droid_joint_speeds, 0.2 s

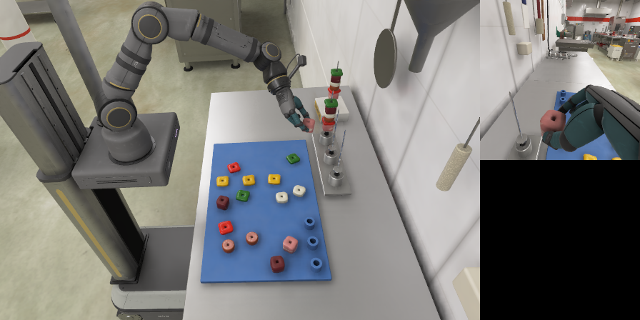R joints -27 30 -21 91 128 -56 -20, 595 -60 205, 65 -19 -74, -28 -96 0, 16, tips 13 20 105, 13 59 105, 6 38 53. Torso joints 577. Base. Camera 463 -767 794, -6 70 -71, 100 1 -7

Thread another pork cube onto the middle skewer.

[0.08, -0.05, 0.08, -0.38, 0.14, 0.27, -0.74, 0.99, 0.000, 0.000, 0.000, 0.000, 0.000, 0.000, 0.000, 0.000, 0.000, 0.001, 0.000, 0.000, 0.00]
